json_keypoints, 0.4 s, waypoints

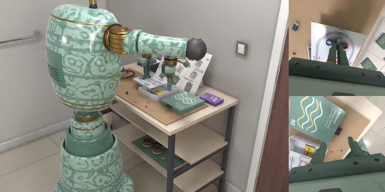R 374 -241 150, 0 -1 -100, -75 -66 0, 60. L 454 55 91, 0 1 -100, 100 -1 0, 6. Base. Camera -641 -1323 844, 55 70 -45, 79 -62 -1
{"right": {"points": [373.1, -240.2, 269.9, 403.9, -214.6, 149.9, 343.4, -267.6, 150.0]}, "left": {"points": [453.7, 53.9, 210.5, 467.2, 55.0, 90.6, 441.3, 55.2, 90.5]}, "base": [0.0, 0.0, 0.000]}

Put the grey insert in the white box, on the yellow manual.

{"right": {"points": [373.1, -240.2, 269.8, 404.0, -214.5, 149.8, 343.5, -267.6, 149.8]}, "left": {"points": [462.9, 19.4, 211.5, 474.5, 13.5, 91.6, 452.8, 27.4, 91.5]}}
